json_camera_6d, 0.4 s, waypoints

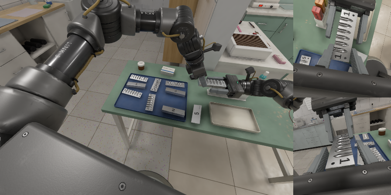R 307 -63 570, -99 -10 8, 12 -77 62, 68. L 266 -78 560, 54 59 60, -13 77 -63, 40. Camera 565, 0 -63 -78
{"right": {"position": [0.307, -0.063, 0.570], "rotation": [-0.003, -0.630, -0.777, 0.125, -0.771, 0.625], "gripper": 0.068}, "left": {"position": [0.266, -0.078, 0.560], "rotation": [0.832, -0.262, -0.490, -0.128, 0.767, -0.629], "gripper": 0.040}}

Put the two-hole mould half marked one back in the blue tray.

{"right": {"position": [0.307, -0.063, 0.570], "rotation": [-0.004, -0.629, -0.777, 0.126, -0.771, 0.624], "gripper": 0.068}, "left": {"position": [0.262, -0.103, 0.529], "rotation": [0.830, -0.264, -0.491, -0.128, 0.767, -0.628], "gripper": 0.030}}
